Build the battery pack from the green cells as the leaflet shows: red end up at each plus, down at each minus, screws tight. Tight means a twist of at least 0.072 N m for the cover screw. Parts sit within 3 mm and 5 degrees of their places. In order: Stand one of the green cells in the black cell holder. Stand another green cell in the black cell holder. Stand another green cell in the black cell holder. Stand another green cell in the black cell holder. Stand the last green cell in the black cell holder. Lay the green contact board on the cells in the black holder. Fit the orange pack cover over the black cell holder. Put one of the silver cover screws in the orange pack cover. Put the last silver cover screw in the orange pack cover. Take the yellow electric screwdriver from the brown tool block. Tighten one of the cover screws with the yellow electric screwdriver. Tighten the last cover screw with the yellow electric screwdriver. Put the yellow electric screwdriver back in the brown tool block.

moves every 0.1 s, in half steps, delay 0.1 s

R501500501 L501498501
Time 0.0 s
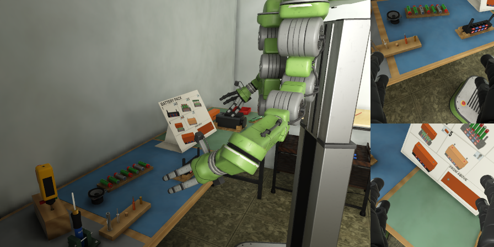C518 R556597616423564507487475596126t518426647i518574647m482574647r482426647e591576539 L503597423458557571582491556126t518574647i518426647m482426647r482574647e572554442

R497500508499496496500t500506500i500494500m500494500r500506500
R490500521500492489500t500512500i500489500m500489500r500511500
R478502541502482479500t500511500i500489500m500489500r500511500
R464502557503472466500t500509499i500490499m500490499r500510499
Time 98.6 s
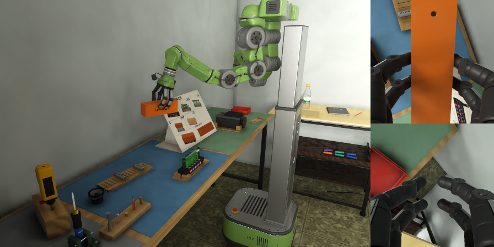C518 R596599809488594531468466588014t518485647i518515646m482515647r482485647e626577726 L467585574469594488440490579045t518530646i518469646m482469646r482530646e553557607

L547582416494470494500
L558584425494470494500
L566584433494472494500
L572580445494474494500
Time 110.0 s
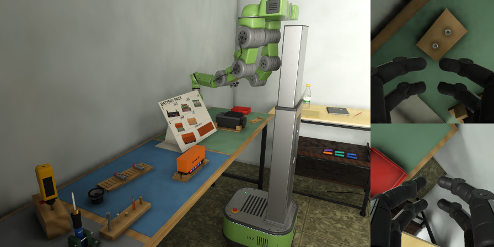C518 R596599809488594531468466588014t518485647i518515646m482515647r482485647e627576726 L518637726499600499594501535014t518515631i518485631m482485631r482515631e559563661

L500526503
L500508497
L500500497
hold
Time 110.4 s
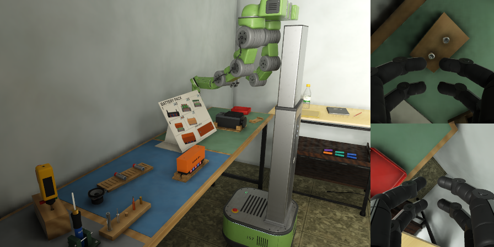C518 R596599809488594531468466588014t518485647i518515646m482515647r482485647e627576725 L518643727500600500594500535014t518515631i518485631m482485631r482515631e558564663

L499500499
L499508499501498501500
L497516497
L499518496500498500500
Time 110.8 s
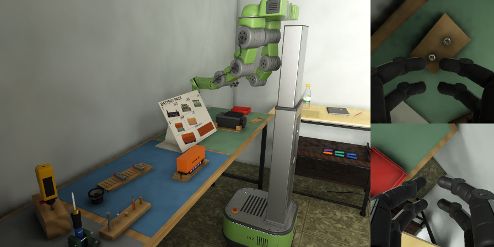C518 R596599809488594531468466588014t518485647i518515646m482515647r482485647e627576726 L518644727500600500594500535014t518515631i518485631m482485631r482515631e558564663

L500516497
hold
L501502499
hold
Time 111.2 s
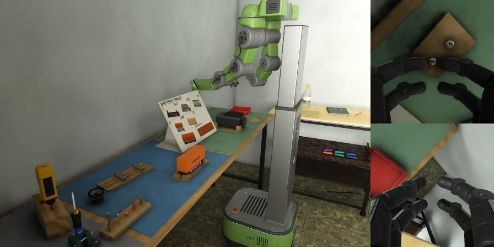C518 R596599809488594531468466588014t518485647i518515646m482515647r482485647e627576726 L517647727500600500593500536014t518515631i518485631m482485631r482515631e557564663

Lt500494500i500505500m500505500r500495500
hold
Lt500495500i500505500m500505500r500495500
Lt500497500i500505500m500505500r500494500
Lt500497500i500505500m500505500r500495500
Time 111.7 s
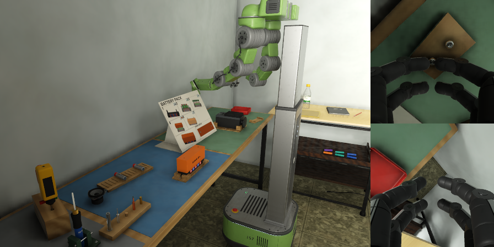C518 R596599809488594531468466588014t518485647i518515646m482515647r482485647e627576726 L518647727500600500593500536004t518510631i518490631m482489631r482511631e557564663

Lt500502500i500500499m500505500r500494500
Lt500499499i500503498m500502499r500498499
Lt500499498r500499498
Lt500497499i500503499m500502498r500498498
